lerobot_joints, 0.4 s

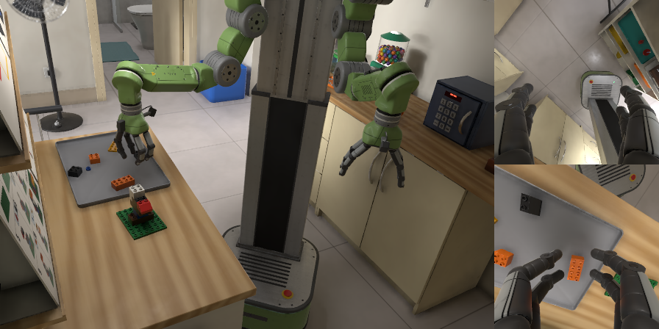R joints 40 -25 43 82 137 124 27, 330 -401 90, 0 1 -100, 34 94 1, 42, tips 18 -29 147, 18 29 146, -18 29 146, -18 -29 146. L joints 19 -38 63 91 66 -155 137, 354 292 205, 0 0 -100, 0 -100 0, 126, tips 18 74 147, 18 -74 147, -18 -74 147, -18 74 147. Torso joints 841. Base. Camera 1341 169 781, -83 -18 -53, -25 96 7
{"right_j1.pos": 39.6, "right_j2.pos": -25.0, "right_j3.pos": 42.9, "right_j4.pos": 81.8, "right_j5.pos": 137.1, "right_j6.pos": 124.1, "right_j7.pos": 26.8, "right_grip.pos": 34, "right_thumb_x.pos": 18.5, "right_thumb_y.pos": -28.9, "right_thumb_z.pos": 146.8, "right_index_x.pos": 18.4, "right_index_y.pos": 29.4, "right_index_z.pos": 146.3, "right_middle_x.pos": -18.4, "right_middle_y.pos": 28.8, "right_middle_z.pos": 146.4, "right_ring_x.pos": -18.4, "right_ring_y.pos": -28.5, "right_ring_z.pos": 146.4, "left_j1.pos": 19.1, "left_j2.pos": -38.4, "left_j3.pos": 62.8, "left_j4.pos": 91.1, "left_j5.pos": 66.3, "left_j6.pos": -155.2, "left_j7.pos": 137.1, "left_grip.pos": 100, "left_thumb_x.pos": 18.4, "left_thumb_y.pos": 74.0, "left_thumb_z.pos": 146.6, "left_index_x.pos": 18.4, "left_index_y.pos": -74.1, "left_index_z.pos": 146.5, "left_middle_x.pos": -18.4, "left_middle_y.pos": -74.1, "left_middle_z.pos": 146.5, "left_ring_x.pos": -18.4, "left_ring_y.pos": 74.1, "left_ring_z.pos": 146.5, "t1.pos": 841.2, "forward.pos": 0.0, "left.pos": 0.0, "turn_left.pos": 0.0}

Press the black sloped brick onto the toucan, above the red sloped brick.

{"right_j1.pos": 53.5, "right_j2.pos": -33.4, "right_j3.pos": 46.8, "right_j4.pos": 81.2, "right_j5.pos": 141.3, "right_j6.pos": 116.0, "right_j7.pos": -31.8, "right_grip.pos": 33, "right_thumb_x.pos": 18.5, "right_thumb_y.pos": -29.6, "right_thumb_z.pos": 146.8, "right_index_x.pos": 18.4, "right_index_y.pos": 29.5, "right_index_z.pos": 146.7, "right_middle_x.pos": -18.4, "right_middle_y.pos": 28.9, "right_middle_z.pos": 146.3, "right_ring_x.pos": -18.4, "right_ring_y.pos": -28.5, "right_ring_z.pos": 146.4, "left_j1.pos": 19.1, "left_j2.pos": -38.4, "left_j3.pos": 62.7, "left_j4.pos": 91.1, "left_j5.pos": 66.2, "left_j6.pos": -155.2, "left_j7.pos": 137.1, "left_grip.pos": 100, "left_thumb_x.pos": 18.4, "left_thumb_y.pos": 74.0, "left_thumb_z.pos": 146.6, "left_index_x.pos": 18.4, "left_index_y.pos": -74.1, "left_index_z.pos": 146.5, "left_middle_x.pos": -18.4, "left_middle_y.pos": -74.1, "left_middle_z.pos": 146.5, "left_ring_x.pos": -18.4, "left_ring_y.pos": 74.1, "left_ring_z.pos": 146.5, "t1.pos": 841.2, "forward.pos": 0.0, "left.pos": 0.0, "turn_left.pos": 0.0}
